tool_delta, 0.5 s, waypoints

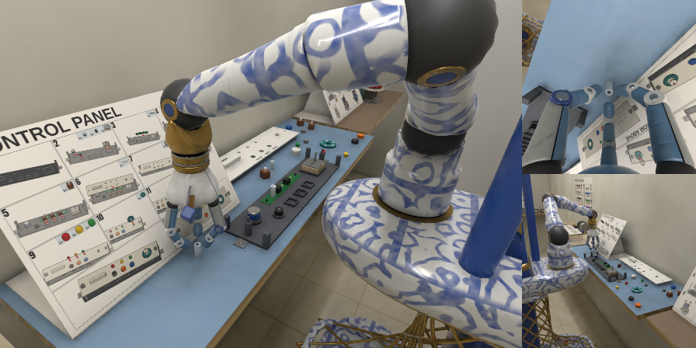R -106 387 461, 0 100 0, -92 0 39, 25, tips 0 -20 146, 18 10 146, -17 10 146. Base. Camera 433, 2 48 88, 100 -3 0

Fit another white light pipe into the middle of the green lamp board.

R500500516500500496496t500502500i498499501m502499501
